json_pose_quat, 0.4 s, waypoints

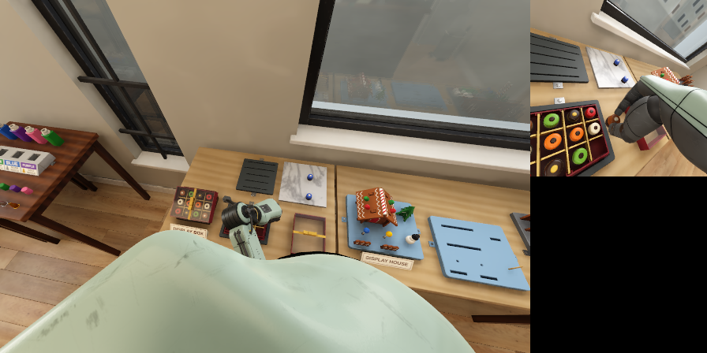R 329 281 103, 1 0 -100, 98 -19 1, 9, tips 20 36 149, 21 75 150, 8 53 80, -13 50 71. Base. Head 44 56. Camera 81 49 915, 40 39 -83, 69 -72 0
{"arm": {"position": [0.329, 0.281, 0.103], "rotation": [0.004, 0.771, 0.637, 0.006], "gripper": 0.009, "thumb": [0.020, 0.036, 0.149], "index": [0.021, 0.075, 0.150], "middle": [0.008, 0.053, 0.080], "ring": [-0.013, 0.050, 0.071]}, "base": [0.000, 0.000, 0.000], "head": [0.767, 0.979]}

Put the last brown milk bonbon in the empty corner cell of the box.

{"arm": {"position": [0.284, 0.280, 0.072], "rotation": [0.001, 0.770, 0.638, 0.001], "gripper": 0.000, "thumb": [0.020, 0.043, 0.148], "index": [0.022, 0.069, 0.149], "middle": [0.008, 0.053, 0.081], "ring": [-0.013, 0.050, 0.072]}, "head": [0.764, 0.979]}
